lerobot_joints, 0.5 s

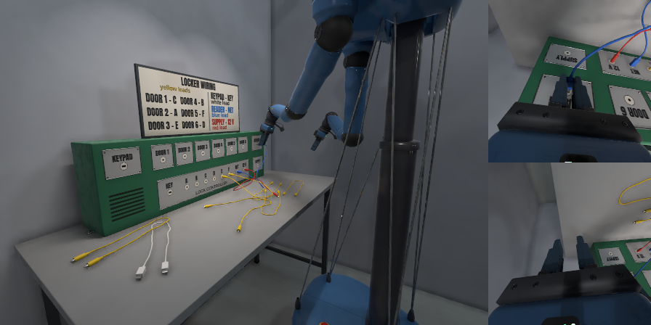R joints 56 -6 122 26 -102 -56, 351 -449 989, 46 7 -88, -15 99 0, 28. L joints -44 46 54 -16 -84 44, 603 -206 1037, 40 1 -92, -1 100 0, 15. Torso joints 780. Base. Camera -133 1027 1157, 57 -80 -17, -81 -58 -2
{"right_j1.pos": 56.0, "right_j2.pos": -5.9, "right_j3.pos": 122.2, "right_j4.pos": 25.6, "right_j5.pos": -102.2, "right_j6.pos": -55.8, "right_grip.pos": 30, "left_j1.pos": -44.2, "left_j2.pos": 46.4, "left_j3.pos": 54.2, "left_j4.pos": -16.4, "left_j5.pos": -83.9, "left_j6.pos": 44.1, "left_grip.pos": 16, "t1.pos": 779.6, "forward.pos": 0.0, "left.pos": 0.0, "turn_left.pos": 0.0}

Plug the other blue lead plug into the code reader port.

{"right_j1.pos": 55.7, "right_j2.pos": -5.7, "right_j3.pos": 121.9, "right_j4.pos": 25.4, "right_j5.pos": -102.1, "right_j6.pos": -55.6, "right_grip.pos": 30, "left_j1.pos": -42.7, "left_j2.pos": 50.7, "left_j3.pos": 45.9, "left_j4.pos": -15.9, "left_j5.pos": -79.8, "left_j6.pos": 43.7, "left_grip.pos": 0, "t1.pos": 779.6, "forward.pos": -0.1, "left.pos": 0.0, "turn_left.pos": 0.0}
